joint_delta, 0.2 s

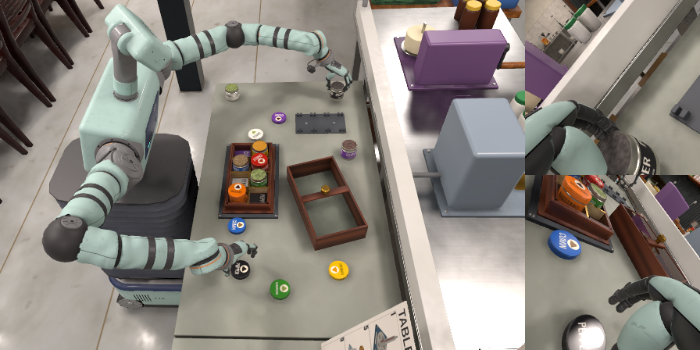R joints 55 120 -64 119 149 -35 -46, 427 -395 845, 0 0 -100, 71 71 0, 73, tips 12 -3 104, 20 82 106, 5 82 106. L joints 89 59 -65 59 96 -63 32, 744 315 866, 1 0 -100, -99 12 -1, 44, tips 12 -9 104, 20 -65 105, 5 -67 105. Torso joints 136. Base. Camera 565 -943 1873, -6 64 -77, 100 4 -5

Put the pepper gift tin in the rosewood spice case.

R501501501500501499500501t500501500i500500500m500500500 L517535484640492474592485t504465490i498519495m500518494 T499
